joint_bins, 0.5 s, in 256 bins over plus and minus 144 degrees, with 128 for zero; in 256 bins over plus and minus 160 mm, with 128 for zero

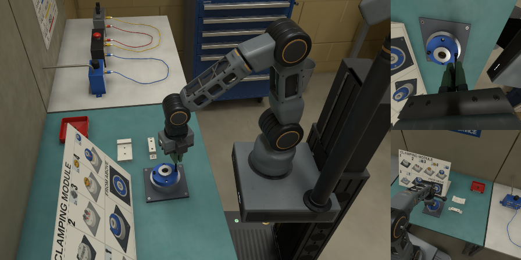R joints -12 4 125 0 52 -104, 395 72 131, 0 0 -100, -90 -44 0, 5. Torso joints 505. Base. Camera 390 777 903, -5 -73 -68, -100 3 4

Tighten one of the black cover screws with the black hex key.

128 128 128 128 128 184 0 128 128 128 128
